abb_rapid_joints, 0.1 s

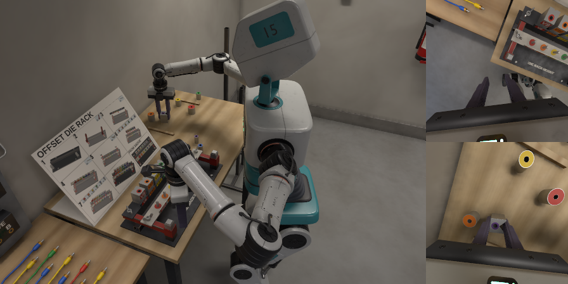R joints 88 55 -92 68 -90 86 108, 541 -431 30, 0 0 -100, -100 8 0, 35. L joints 127 76 -103 122 -70 104 -122, 336 335 192, 0 0 -100, 18 -98 0, 47. Torso joints 311. Base. Camera 198 962 1004, 5 -77 -63, -100 -5 -1
T_ROB_R: MoveAbsJ [88.4,54.6,-92.4,68.4,-89.6,86.2,108.3], vmax, fine, tool0;
T_ROB_R: g_MoveTo 34.7;
T_ROB_L: MoveAbsJ [127.2,75.8,-103.2,122.0,-69.7,104.4,-121.8], vmax, fine, tool0;
T_ROB_L: g_MoveTo 46.9;
Set_torso [310.7];
Set_base [0.0,0.0,0.0];

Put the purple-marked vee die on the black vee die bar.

T_ROB_R: MoveAbsJ [89.1,54.9,-92.2,68.9,-89.5,87.1,108.5], vmax, fine, tool0;
T_ROB_R: g_MoveTo 0.7;
T_ROB_L: MoveAbsJ [127.2,75.9,-103.1,122.1,-69.7,104.5,-121.8], vmax, fine, tool0;
